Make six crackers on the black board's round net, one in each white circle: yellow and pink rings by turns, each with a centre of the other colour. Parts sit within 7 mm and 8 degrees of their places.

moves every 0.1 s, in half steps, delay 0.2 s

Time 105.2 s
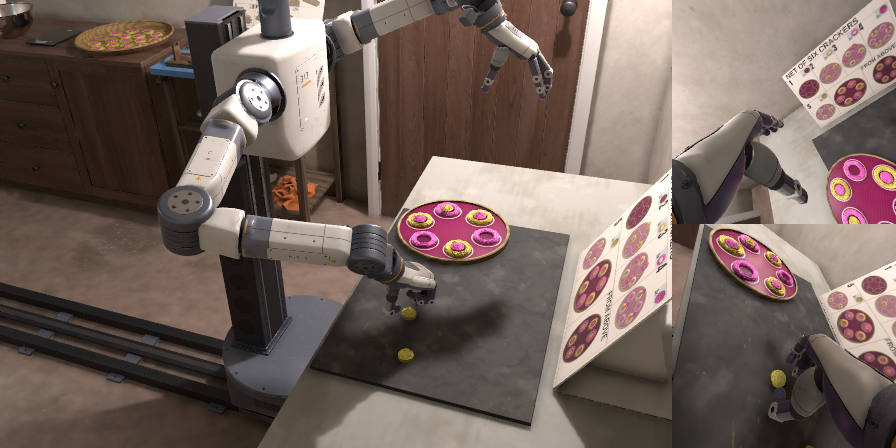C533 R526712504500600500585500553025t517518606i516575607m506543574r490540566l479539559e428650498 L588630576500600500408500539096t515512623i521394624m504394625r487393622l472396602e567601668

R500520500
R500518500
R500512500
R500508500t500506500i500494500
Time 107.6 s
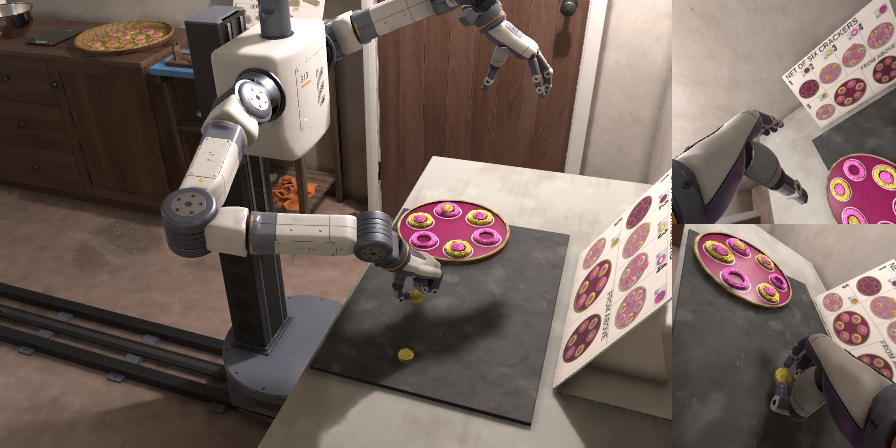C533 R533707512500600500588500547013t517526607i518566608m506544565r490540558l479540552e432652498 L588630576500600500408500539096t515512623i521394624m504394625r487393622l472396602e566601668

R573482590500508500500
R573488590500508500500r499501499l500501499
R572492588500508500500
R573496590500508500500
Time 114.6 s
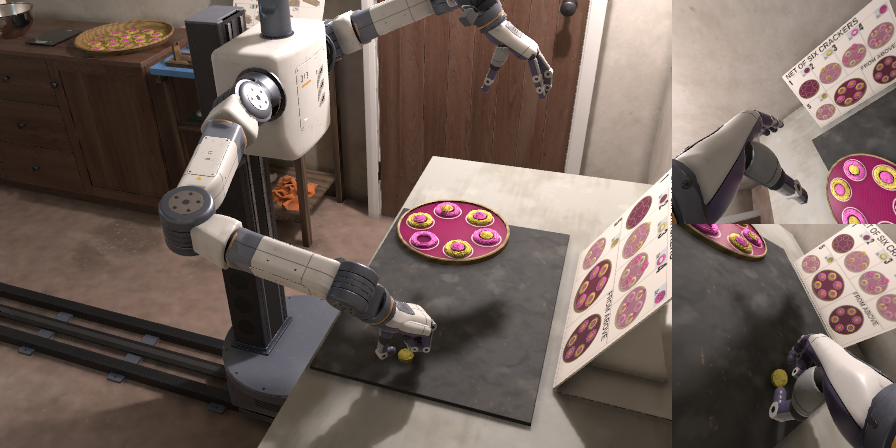C533 R522714475500600500593500538025t516519606i516575608m506543574r490540567l479539560e429651498 L588630576500600500408500539096t515512623i521394624m504394625r487393622l472396602e567601668

R500508500t501505500i501494499
R500504500500498500500t501508501i500495500
R500502500500496500500t500502500i500497499m500500499r500501498l500500499
Rt501500500i500496500m500500501r500500499l501500500
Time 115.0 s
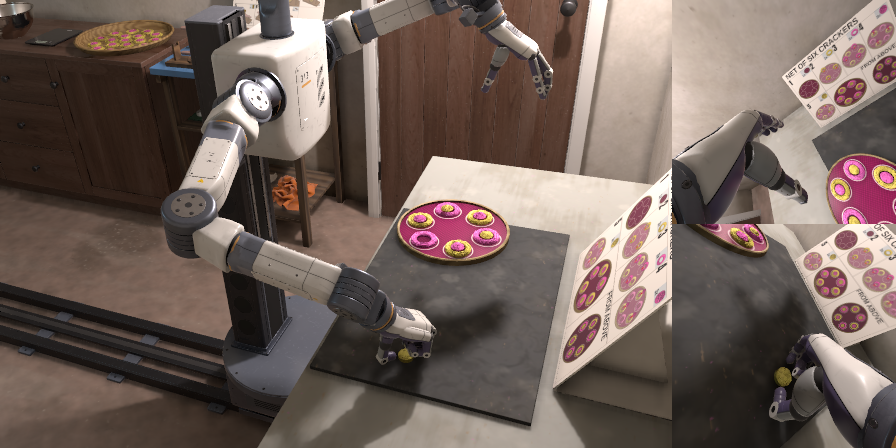C533 R522716475500600500592500538019t517523606i517571608m506543574r490540567l479539560e430652498 L588630576500600500408500539096t515512623i521394624m504394625r487393622l472396602e567601668

Rt501506500i501495500
Rt501503500r500500501
Rt500503500i500496500
Rt500499499i500498499m500500499
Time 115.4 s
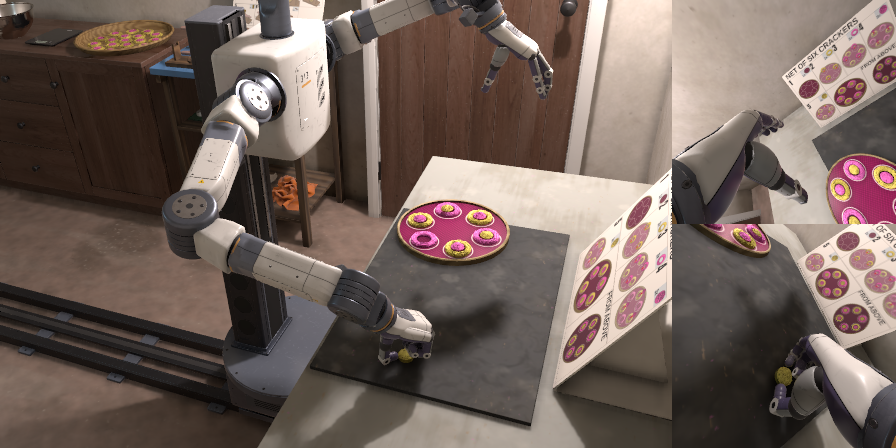C533 R522716475500600500592500539014t517526607i517567608m506543574r490540566l479539560e430652498 L588630576500600500408500539096t515512623i521394624m504394625r487393622l472396602e567601668

R500500500t500502498i501496498m500500497r500500497l500500498
Rt500503498l500500497
Rt500504499i501496499m500500497r500500497
Rt500504499i501495499m500500497r500500497l501500497
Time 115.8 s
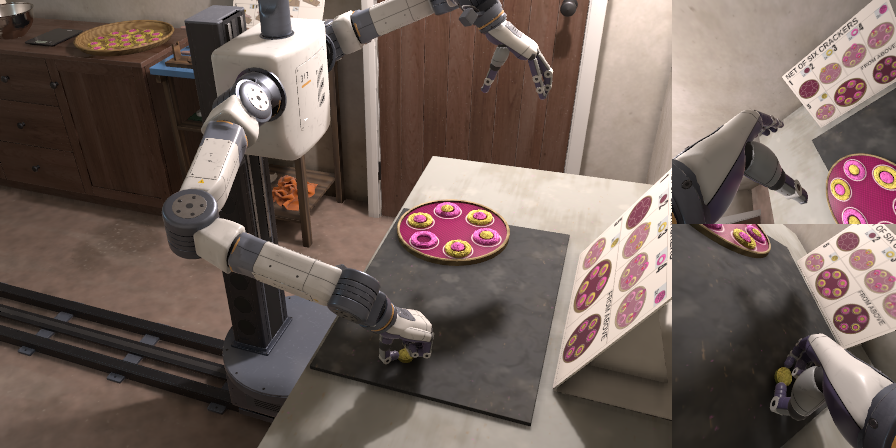C533 R522716475500600500592500539014t517526606i518566608m506543572r490540565l479539559e430652498 L588630576500600500408500539096t515512623i521394624m504394625r487393622l472396602e567601668

R500496500m500500497r500500497
R500490500i500494498m500500497r500500497l501501498
R500480504500498500500m500500497r500500497l500500498
R503470514
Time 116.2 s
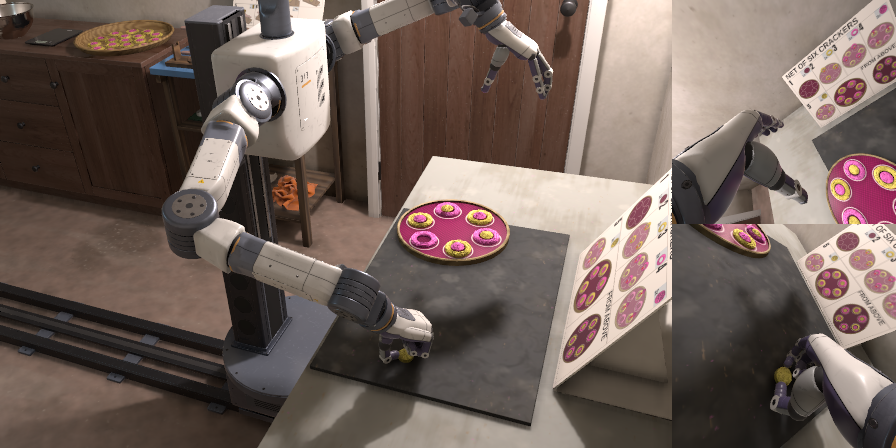C533 R522716475500600500592500539013t517526607i518566608m506543569r490540561l480539555e430652498 L588630576500600500408500539096t515512623i521394624m504394625r487393622l472396602e567601668

R507464533500496500500m500500497r500501497l500500498
R512464555502494499500
R516468578502492499500
R519474597500492500500m500501498r499501499l500501499
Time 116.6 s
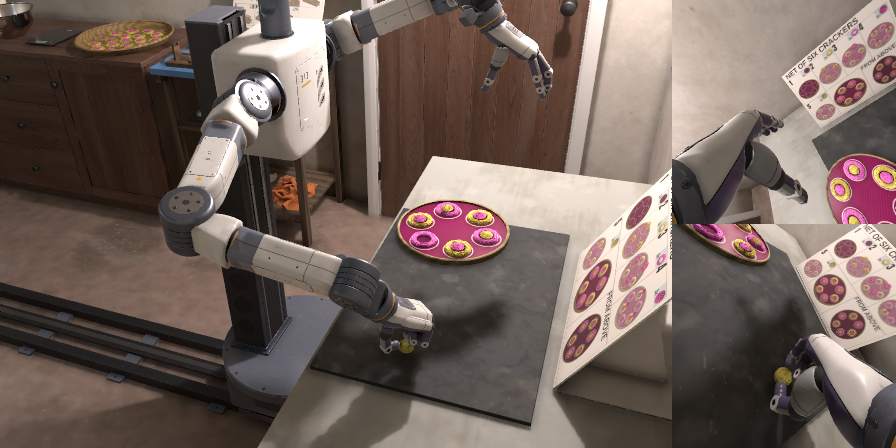C533 R523710479500600500591500541013t518526607i517566608m506543565r491540558l479539553e428649498 L588630576500600500408500539096t515512623i521394624m504394625r487393622l472396602e567601668

R522478609500492500500
R525482614500492500500
R526486616503492501500m500501499r500502499l500501499
R526492616503492501500
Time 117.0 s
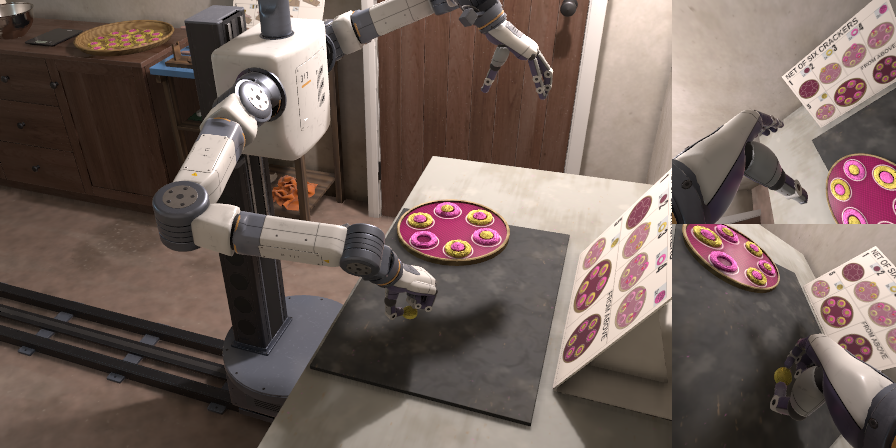C533 R527705498500600500589500546014t518526607i517566608m506544563r490541557l479540552e427648498 L588630576500600500408500539096t515512623i521394624m504394625r487393622l472396602e566601668

R525494614500492500500
R523496615500492500500e534524499
R522498614502492499500e539530501
R525500614502492499500e549534502
